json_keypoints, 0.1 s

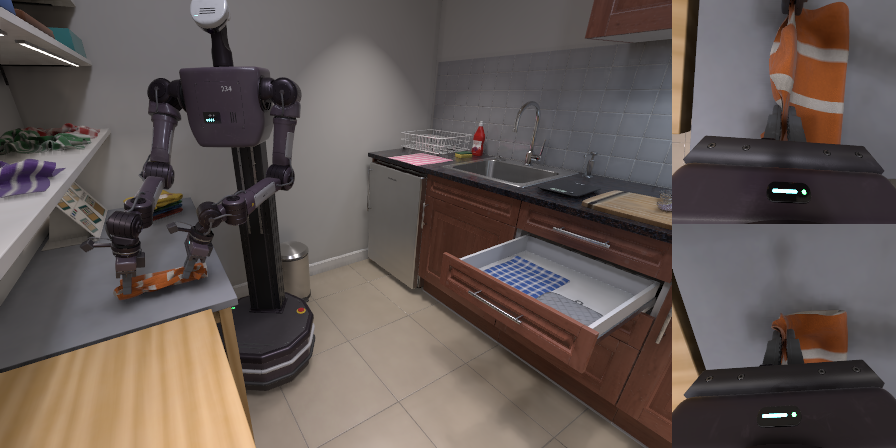R 563 -179 824, 3 -23 -97, -83 -54 10, 7. L 475 -46 827, 19 -44 -88, -83 -55 10, 8. Base. Camera 1308 507 1356, -92 -8 -39, -8 100 -2
{"right": {"points": [559.2, -151.5, 940.3, 574.5, -171.6, 822.2, 551.7, -186.5, 825.0]}, "left": {"points": [452.7, 6.9, 932.4, 463.5, -53.8, 828.5, 487.0, -38.2, 825.7]}, "base": [0.0, 0.0, 0.000]}

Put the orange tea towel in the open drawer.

{"right": {"points": [546.6, -153.9, 958.1, 567.6, -170.1, 840.4, 546.4, -183.5, 841.2]}, "left": {"points": [444.2, 7.6, 950.4, 460.9, -48.5, 844.8, 482.6, -35.0, 844.2]}, "base": [0.1, 0.1, 0.001]}
